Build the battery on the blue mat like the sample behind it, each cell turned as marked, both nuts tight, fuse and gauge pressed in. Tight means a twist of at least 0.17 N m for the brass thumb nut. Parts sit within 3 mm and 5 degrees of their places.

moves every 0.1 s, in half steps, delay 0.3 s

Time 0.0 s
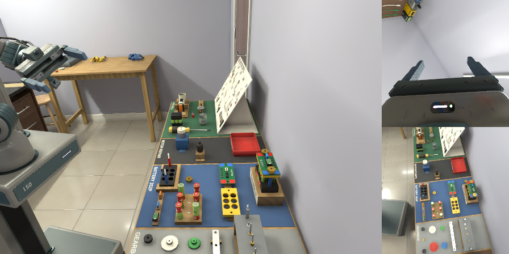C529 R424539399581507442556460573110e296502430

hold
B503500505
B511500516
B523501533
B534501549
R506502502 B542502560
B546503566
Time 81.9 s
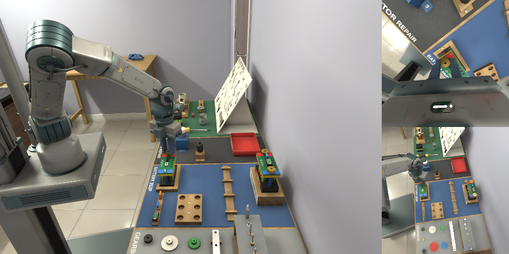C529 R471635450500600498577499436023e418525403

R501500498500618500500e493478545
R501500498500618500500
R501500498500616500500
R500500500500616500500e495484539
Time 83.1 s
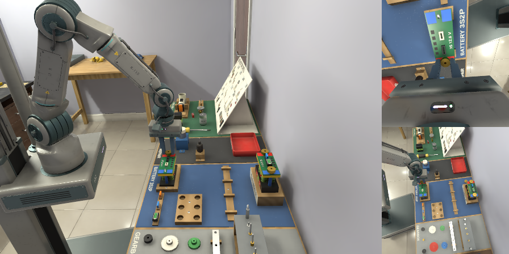C529 R471635450500600501402500521023e414512432

R498500499500554500500
R498500499500516500500
hold
hold
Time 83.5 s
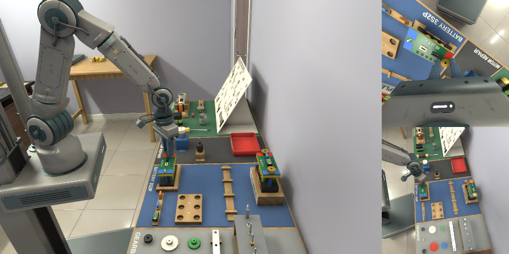C529 R471635450501600500450500586023e414511438

R500500500500498500510
R500500500500500500508
hold
R500500500
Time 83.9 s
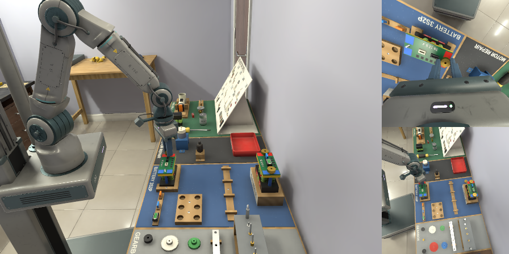C529 R471635450501600500456500590023e414511439

R500500500500480500500
R500500500500436500500
R500500500500398500500
R501500498500384500500
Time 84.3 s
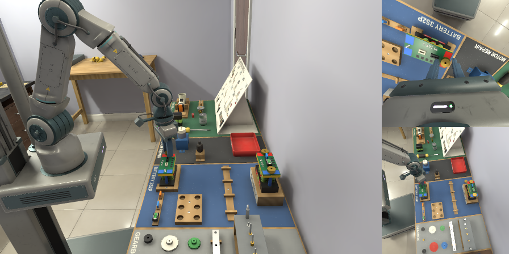C529 R471635450501600500457500590031e414511439

R501500498500382500500
R500500500500382500500
R500500500500384500500e502508464
R500500500500384500500
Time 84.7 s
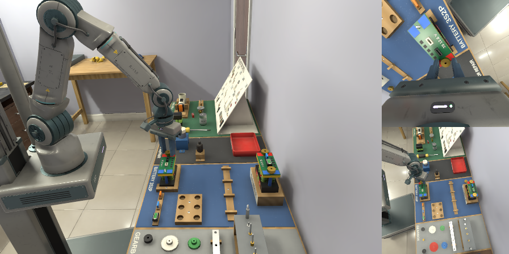C529 R471635450501600500411501545031e414512435

R500500500500382500500
R499500502500382500500e506512459
R500500500500382500500
R501500498500382500500
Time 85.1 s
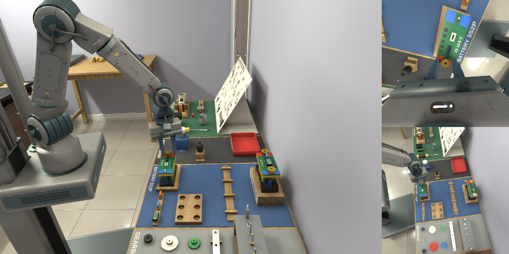C529 R471635450500600500408500460031e415513428

R502500501500384500500e507522455
R499500502500384500500
R500500500500382500500e507526448
R499500502499382502500
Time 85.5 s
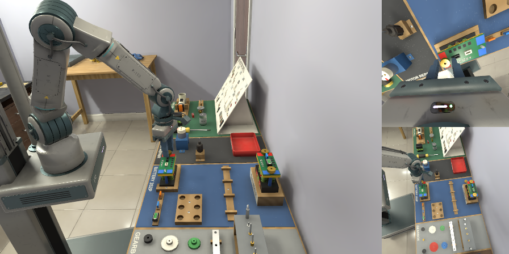C529 R471635450500600499463499407031e416516420

R500500500500382500500e510534447
R500500500500382500500
R498500499500384500500e509542446
R500502500500384500500
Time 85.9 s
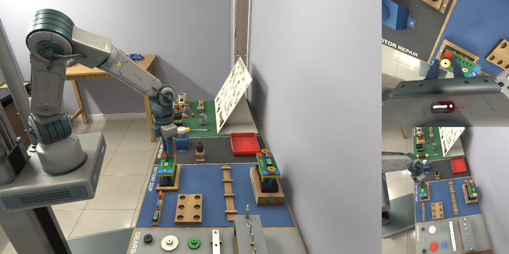C529 R471635450500600499558499418031e417522409

R500502500500382500500e512546449
R499500502500382500500
R498500499500382500500e511548456
R498500499500382500500
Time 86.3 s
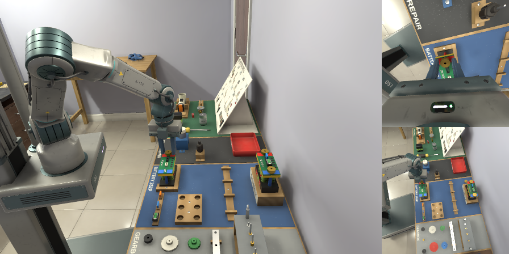C529 R471635450500600499598500482031e419530397

R500500500500384500500e511552463
R500500500500384500500
R500500500500382500500e512552469
R500500500500382500500
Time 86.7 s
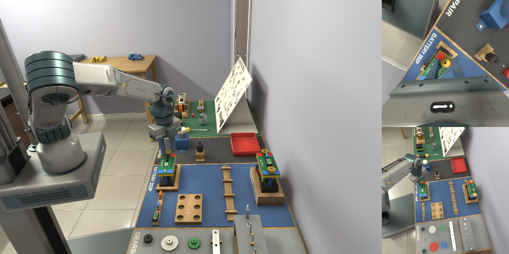C529 R471635450500600499576501565031e422540387

R500502500500382500500e511548476
R500502500500382500500
R500500500500400500500e508538483
R500500500500446500500
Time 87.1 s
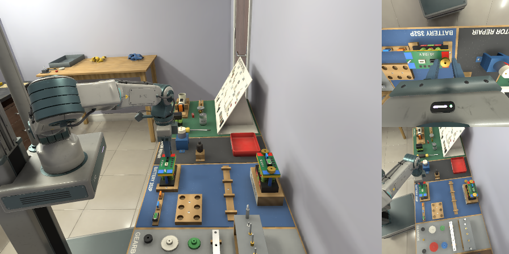C529 R471635450500600499487501599031e424551380

R500500500500484500500
hold
hold
R500500500500502500481
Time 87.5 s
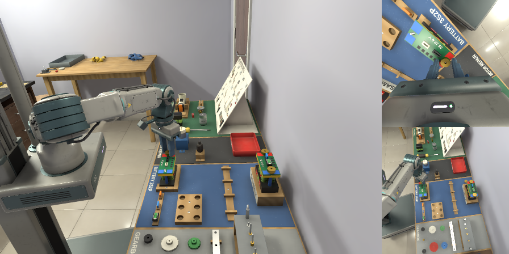C529 R471635450500600499428500569031e426559377

hold
R500500500500500500500
hold
R500500500500518500500
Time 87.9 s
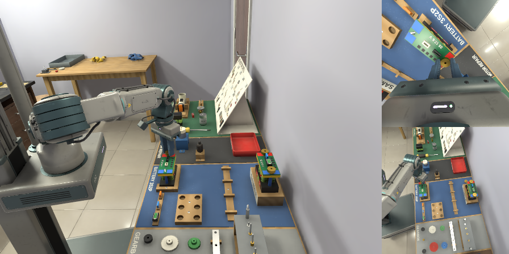C529 R471635450500600499427501569024e426559377

R500500500500564500500e496478509
R500500500500602500500
R500500500500616500500e490456520
R499500502500616500500
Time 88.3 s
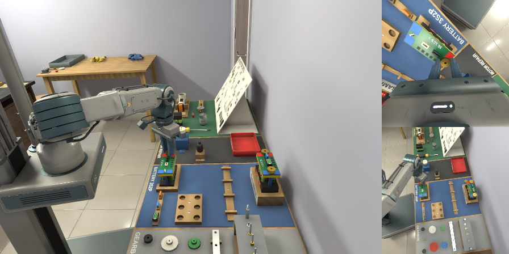C529 R471635450500600499436501577024e425558377

R499500502500618500500
R499500502500618500500e490452530
R499500502500618500500
R499500502500618500500e490452536
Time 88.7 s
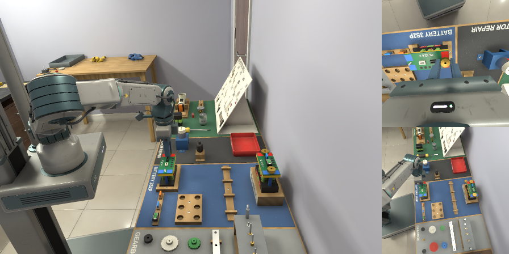C529 R471635450500600499516501599024e424549382

R499500502500618500500
R502500501500618500500
R502500501500618500500e490456545
R502500501500616500500
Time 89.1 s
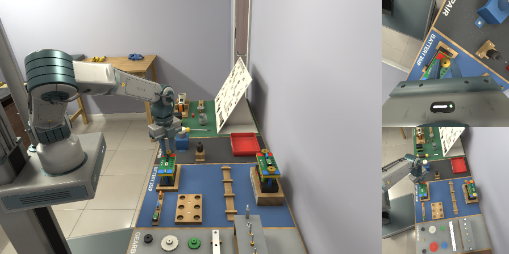C529 R471635450500600499587500550024e421539389

R500500500500616500500
R500500500498618499500e491460554
R500500500500618500500
R502500501500618500500
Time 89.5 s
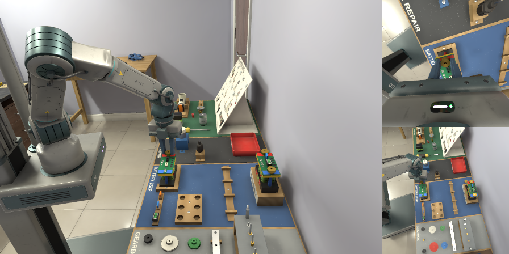C529 R471635450500600499594500465024e419529399

R502500501499618502500e494470554
R500500500500618500500
R500500500500618500500e495478546
R500500500500618500500
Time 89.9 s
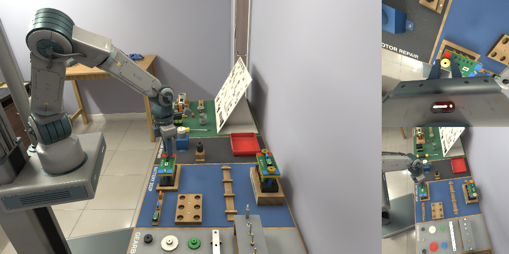C529 R471635450500600499531499405024e417520411

R501500498500618500500
R501500498500616500500e495488539
R501500498500616500500
R501500498500618500500e496490535
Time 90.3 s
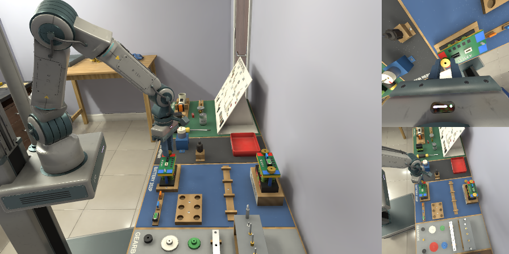C529 R471635450500600500446500416024e416515421

R498500499499618502500
R498500499499618502500
R498500499500618500500e497494528
R498500499500616500500
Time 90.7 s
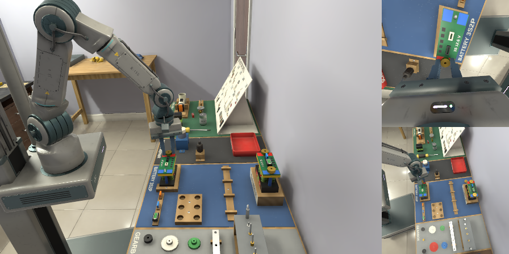C529 R471635450501600500401501488024e415513430

R498500499499616502500
R500500500499600502500
R500500500500554500500
R500500500500516500500
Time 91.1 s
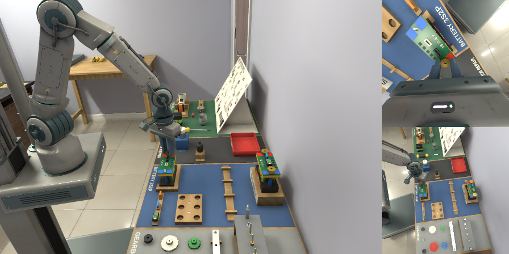C529 R471635450501600500428501569024e414511436

hold
hold
R500500500500500500510
R500500500500500500507
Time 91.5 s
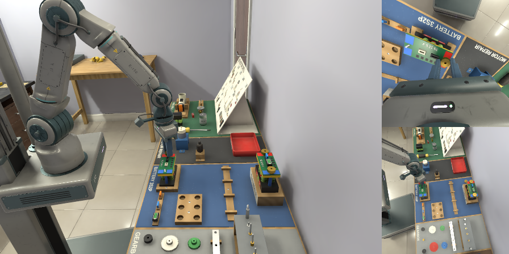C529 R471635450501600500456501590024e414511440

hold
hold
R500500500500480500500
R500500500500436500500e500504477
R500500500500398500500
